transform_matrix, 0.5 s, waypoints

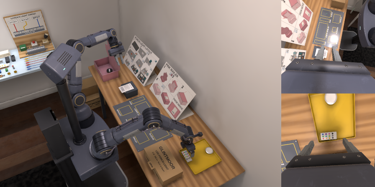R 558 -429 117, 21 -4 -98, -20 -98 0, 99. L 481 297 394, 1 -53 -85, -100 -1 -1, 26. Base. Camera -148 -875 1485, 39 56 -73, 83 -56 1
right matrix: 0.958 -0.198 0.207 0.558 -0.194 -0.980 -0.044 -0.429 0.211 0.002 -0.977 0.117; gripper: 0.099
left matrix: 0.003 -1.000 0.009 0.481 -0.849 -0.007 -0.529 0.297 0.529 -0.006 -0.849 0.394; gripper: 0.026
base: 0.000 0.000 0.000

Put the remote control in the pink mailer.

right matrix: 0.961 -0.190 0.204 0.573 -0.185 -0.982 -0.041 -0.436 0.208 0.001 -0.978 0.021; gripper: 0.093
left matrix: 0.003 -1.000 0.009 0.481 -0.850 -0.007 -0.527 0.297 0.527 -0.006 -0.850 0.394
